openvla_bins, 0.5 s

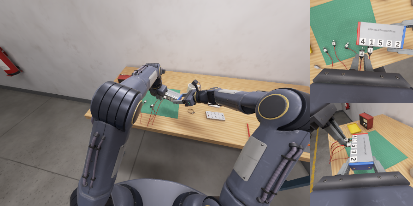R 143 -27 719, -70 4 71, 56 -59 58, 61. L 27 -34 708, 17 51 84, 82 40 -41, 14. Camera 635, 0 -71 -71

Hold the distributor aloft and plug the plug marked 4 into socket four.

128 128 128 128 128 128 117 130 125 131 130 130 130 0
